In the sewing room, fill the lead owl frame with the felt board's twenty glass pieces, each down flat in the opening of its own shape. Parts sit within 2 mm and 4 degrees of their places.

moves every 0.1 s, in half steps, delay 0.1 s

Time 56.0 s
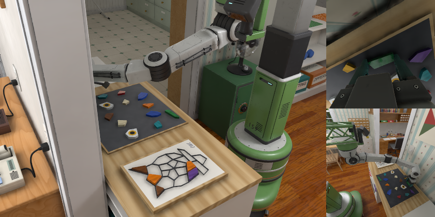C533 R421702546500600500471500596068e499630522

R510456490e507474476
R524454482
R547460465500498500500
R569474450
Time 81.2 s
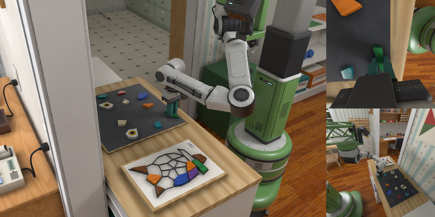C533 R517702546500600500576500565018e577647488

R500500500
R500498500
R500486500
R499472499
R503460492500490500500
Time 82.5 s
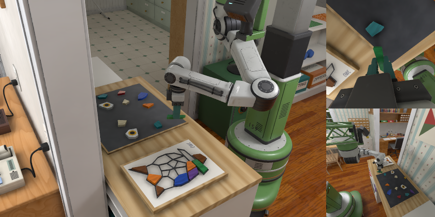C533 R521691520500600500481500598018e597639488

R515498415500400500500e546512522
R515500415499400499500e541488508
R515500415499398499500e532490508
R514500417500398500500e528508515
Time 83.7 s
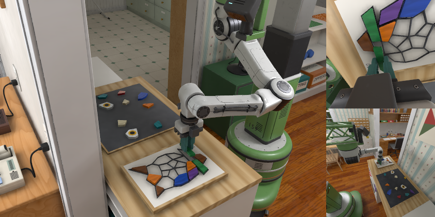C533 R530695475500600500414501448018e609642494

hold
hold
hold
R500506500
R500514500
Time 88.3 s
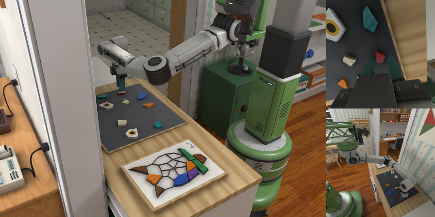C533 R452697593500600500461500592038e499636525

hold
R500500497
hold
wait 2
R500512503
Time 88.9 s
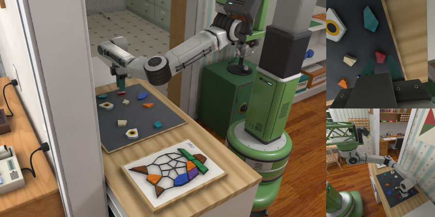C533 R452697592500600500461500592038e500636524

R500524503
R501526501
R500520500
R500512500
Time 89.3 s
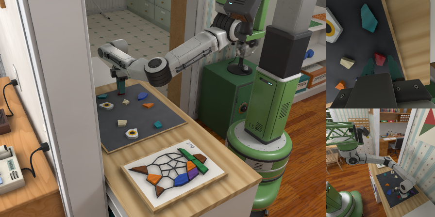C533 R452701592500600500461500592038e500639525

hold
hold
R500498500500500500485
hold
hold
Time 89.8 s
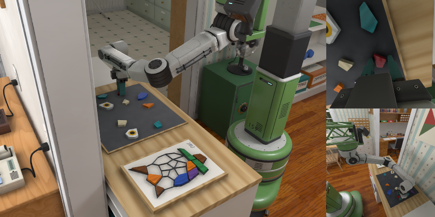C533 R452702592500600500461500592038e500639525

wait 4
R500500500500500500494
hold
hold
R500486500
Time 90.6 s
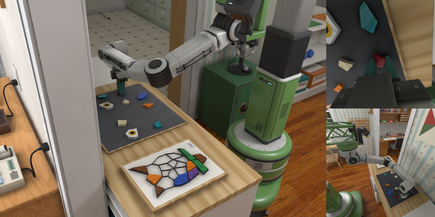C533 R452702592500600500461500592027e500639525

R501472499
R506458489
R514454475e509474469
R528460448500502500500
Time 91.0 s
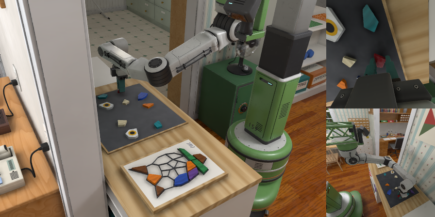C533 R453696591500600500461500592027e501635522

R541472424
R551486406500504500500
R559496395e582496415
R561500388500504497500e592494416
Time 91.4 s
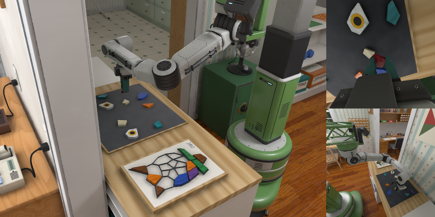C533 R462691574499600500463499593027e515634505

R561500388500504497500e597490422
R561500388499504499500
R561500388499504499500
R559500389500504500500
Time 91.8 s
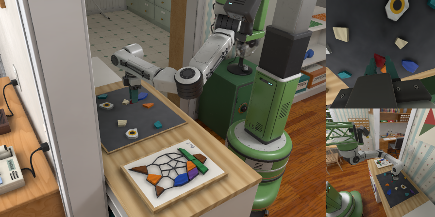C533 R475691550500600500466500594027e537633490

R559498389500504500500e612482455
R561498388499504499500e611476462
R561500388499504499500e609478472
R559500389500504500500e609482480
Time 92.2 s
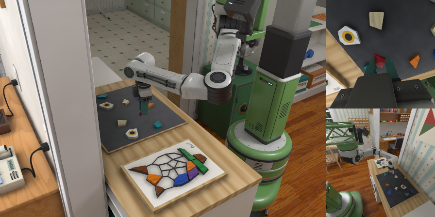C533 R488691526500600500469500595027e561629482

R561498388500504500500e605478487
R561500388499504499500
R559500389499504499500
R559500389500504500500
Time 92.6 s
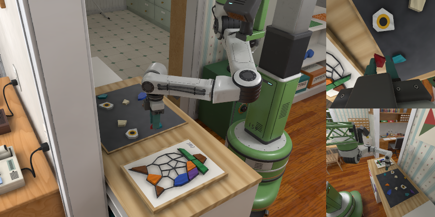C533 R501691502500600500472500596027e582626481

R561498388500504500500e573480507
R561500388500504500500e564480508
R559502389499504499500e554486509
R554508400500504500500e539494509
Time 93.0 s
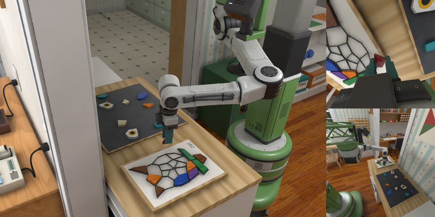C533 R514691478500600501475499597027e597622483

R546512416
R533518440497502500500
R519520462497502500500
R509514483
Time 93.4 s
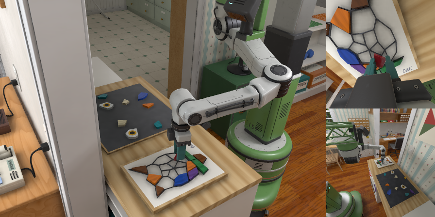C533 R522694462500600500477500597027e601623484

hold
hold
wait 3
R499498501
hold
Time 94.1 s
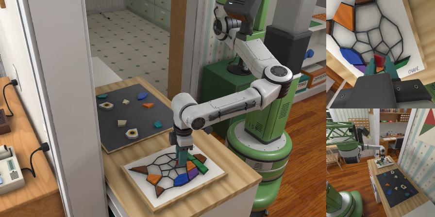C533 R523696461500600500477500597027e601624484

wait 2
R501508501
R501516501
R500518500
R500512500500500500510
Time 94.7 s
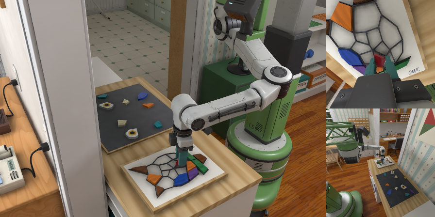C533 R523698461500600500477500597027e601625484

R500508500500500500506
hold
hold
hold
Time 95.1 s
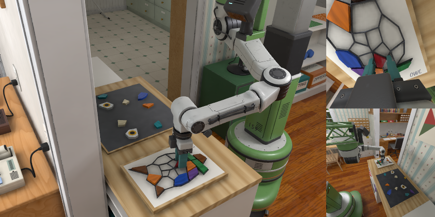C533 R523699461500600500477500597037e601626484

hold
hold
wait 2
R500488500
R499476501500500500510
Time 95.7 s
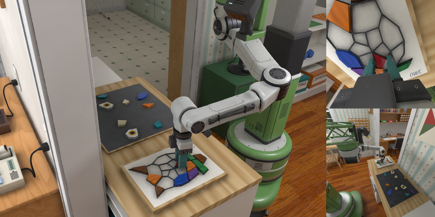C533 R523699461500600500477500597033e601625484

R491468511500498500500
R483466525500496500500e494482494
R465472548500494500500e480486491
R448482567500490500500e463492488
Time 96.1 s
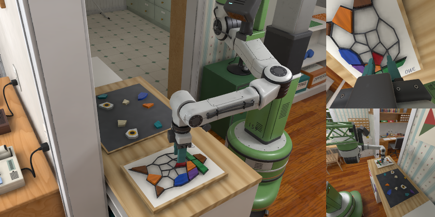C533 R520693465500600500475500597042e599622483

R432492585500488500500e446506488
R425496598500486500500e435508488
R422498604501486501500e424514491
R422500604501486501500e415514493
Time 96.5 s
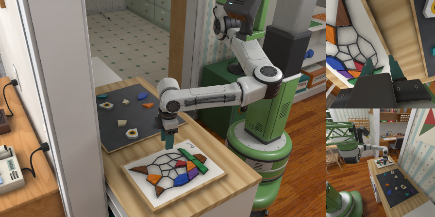C533 R506691483500600499466500594043e586624481

R421500602500484500500
R421498602500484500500
R422500604500486500500
R422500604500486500500e392514516
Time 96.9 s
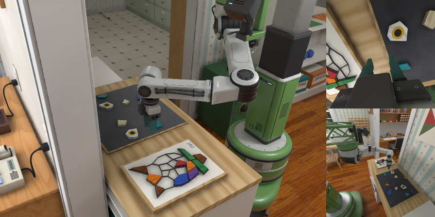C533 R491691502500600500457500590043e570626481

R421498602501486501500e391510523
R421500602501484501500e391510531
R424500602500484500500e391512540
R422498604500486500500e390510548
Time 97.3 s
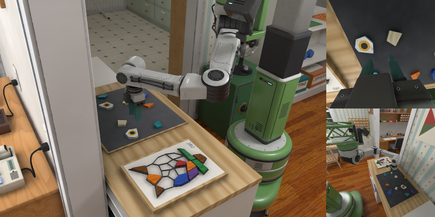C533 R472691527500600500446500584043e541630488

R421498602501486501500e395510555
R421500602501486501500e396504562
R424500602500486500500e400502569
R424498602500486500500e406502578
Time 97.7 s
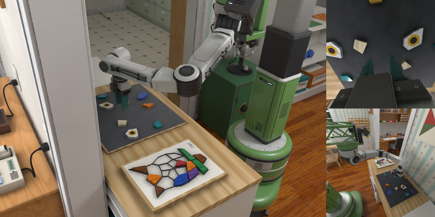C533 R455691549500600500437500578043e518631501

R421500602500484503500e411498584
R422504601500484503500e418496588
R429508591500488503500e430500588
R441514577500490500500e444498580
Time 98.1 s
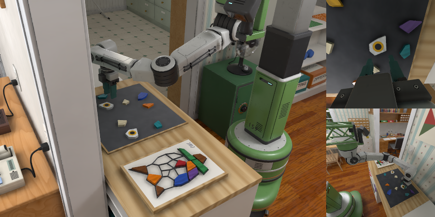C533 R439692570500600500429500570043e501631520

R458522555501492501500
R473526532500494503500
R487518513
R496506504
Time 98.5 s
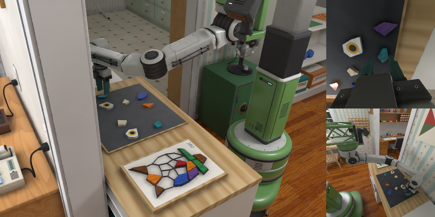C533 R431696581500600500425500567043e495632529

hold
hold
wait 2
R500500497
hold
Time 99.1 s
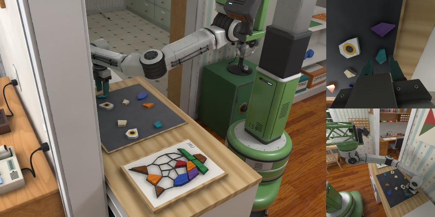C533 R431697581500600500425500567043e495632529

hold
hold
R501512501
R500526503
R500528503
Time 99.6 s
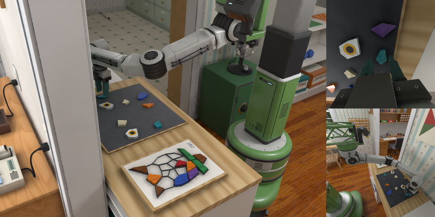C533 R431698581500600500425500567043e495633530

R500520500
hold
R500502500
R500500500
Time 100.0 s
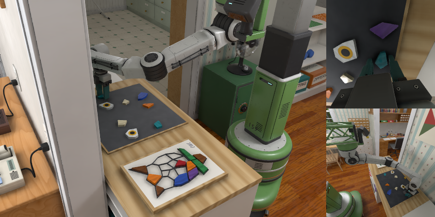C533 R431702581500600500425500567043e496635530

R500500500500500500484
hold
hold
hold
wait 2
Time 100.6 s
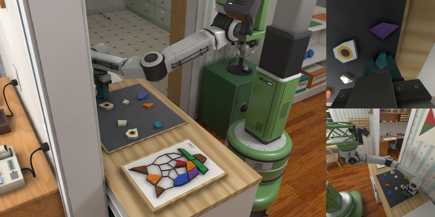C533 R431702581500600500425500567032e496635530

hold
hold
R500500500500500500494
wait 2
R500486500
R501470499500502500500
R509456489500506500500
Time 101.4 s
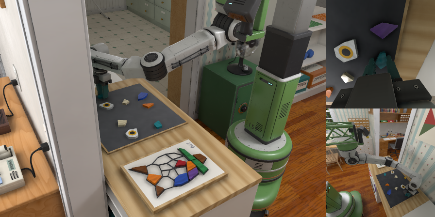C533 R431700581500600500425500567031e496634530

R517454475500512500500
R533462448500522500500e528480442
R549474424501532499500e545482423
R561486402500540497500
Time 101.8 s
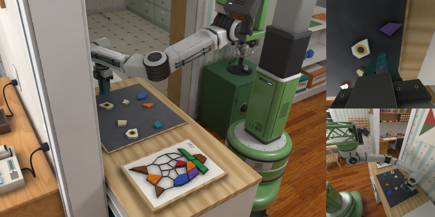C533 R437692571499600500437499578031e501630518

R568494392500546497500
R572500385500550500500e589498411
R572500385500550500500e594492416
R574500386499550499500e597488425
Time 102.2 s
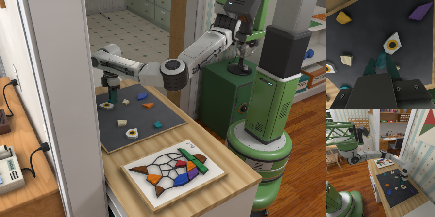C533 R452691547499600500468499595031e520629499

R574500386499550499500e598490435
R572500385499550499500e601484441
R572500385501550499500e600484450
R571500386501550499500e604484458
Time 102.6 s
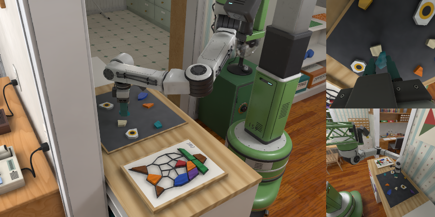C533 R468691523500600500504500600031e542626486

R572498388500550500500e601482466
R572498388499550499500e601478472
R572500385499550499500e595482480
R572500385500548500500e591486487
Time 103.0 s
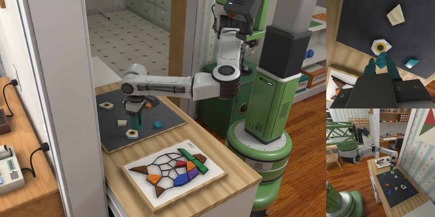C533 R481691501500600500536500593031e558623481

R572500388500550500500e584482491
R571498386500550500500
R571498386499550501500
R572500385497550500500
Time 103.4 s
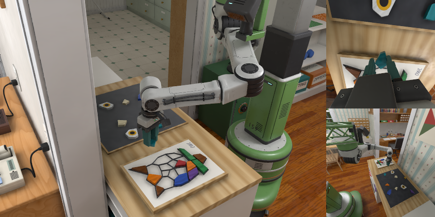C533 R498691474500600501570500572031e580620479

R571502389499550499500e551488504
R564508399500544500500e537490503
R556512412500538500500
R540518438497528500500
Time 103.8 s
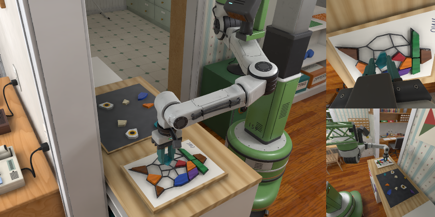C533 R511692455500600501587500548031e587618480

R525520462497518500500
R510514485
hold
R500500500
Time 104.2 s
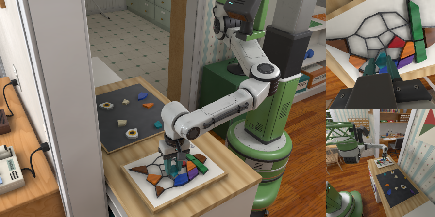C533 R515696447500600500592500538031e589620481

hold
hold
R499506501500502500500
R499512501
